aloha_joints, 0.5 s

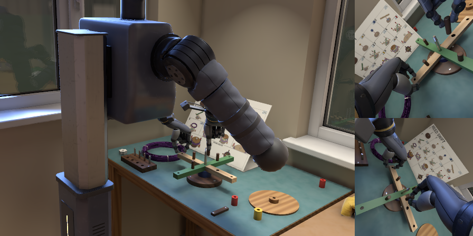R joints 34 30 -67 124 23 -76 37, 391 -1 157, 0 0 -100, 76 65 0, 1, tips 15 35 124, 16 57 126, 6 45 63, -10 43 56, -22 41 51. L joints -5 35 -30 126 11 -68 28, 393 158 90, 1 0 -100, -96 29 0, 10, tips 15 -29 124, 15 -65 126, 7 -44 74, -10 -40 66, -22 -39 60. Torso joints 778. Base. Camera -588 -953 658, 63 73 -28, 76 -64 4
[-0.079, 0.608, -0.526, 2.201, 0.185, -1.186, 0.481, 0.10, 0.015, -0.029, 0.124, 0.015, -0.065, 0.126, 0.007, -0.044, 0.074, -0.010, -0.040, 0.066, -0.022, -0.039, 0.060, 0.601, 0.520, -1.168, 2.171, 0.400, -1.325, 0.639, 0.01, 0.015, 0.035, 0.124, 0.016, 0.057, 0.126, 0.006, 0.045, 0.063, -0.010, 0.043, 0.056, -0.022, 0.041, 0.051, 0.778, 0.000, 0.000, 0.000]

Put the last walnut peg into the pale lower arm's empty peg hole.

[-0.087, 0.605, -0.529, 2.182, 0.177, -1.161, 0.479, 0.10, 0.015, -0.029, 0.124, 0.015, -0.064, 0.126, 0.006, -0.043, 0.074, -0.010, -0.040, 0.066, -0.021, -0.039, 0.059, 0.519, 0.594, -1.143, 2.099, 0.328, -1.214, 0.676, 0.00, 0.017, 0.046, 0.121, 0.018, 0.044, 0.122, 0.006, 0.045, 0.063, -0.011, 0.043, 0.056, -0.021, 0.041, 0.051, 0.778, 0.000, 0.000, 0.000]
